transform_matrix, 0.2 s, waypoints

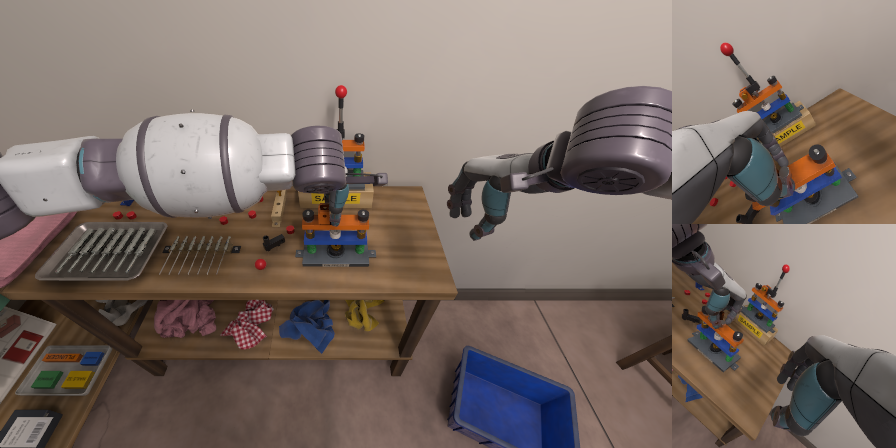R 586 -250 245, 0 0 -100, 99 17 0, 37, tips 21 30 153, 33 87 154, 9 87 155. L 699 -1 157, 1 -2 -100, -100 0 -1, 9, tips 21 -37 153, 24 -76 155, 9 -55 79. Base. Head 0 46. Camera 214 0 619, 69 0 -72, 0 -100 0
right matrix: -0.169 0.986 0.001 0.586 0.986 0.169 0.002 -0.250 0.002 0.002 -1.000 0.245; gripper: 0.037; thumb: 0.021 0.030 0.153; index: 0.033 0.087 0.154; middle: 0.009 0.087 0.155
left matrix: -0.003 -1.000 0.013 0.699 -1.000 0.003 -0.024 -0.001 0.024 -0.013 -1.000 0.157; gripper: 0.009; thumb: 0.021 -0.037 0.153; index: 0.024 -0.076 0.155; middle: 0.009 -0.055 0.079
base: 0.000 0.000 0.000
head: -0.004 0.803

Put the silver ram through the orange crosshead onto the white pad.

right matrix: -0.169 0.986 0.002 0.586 0.986 0.169 0.002 -0.250 0.002 0.002 -1.000 0.245; thumb: 0.022 0.029 0.153
left matrix: 0.001 -1.000 0.014 0.699 -1.000 -0.001 -0.024 -0.001 0.024 -0.014 -1.000 0.164; gripper: 0.018; thumb: 0.022 -0.031 0.153; index: 0.023 -0.084 0.155; middle: 0.009 -0.055 0.084
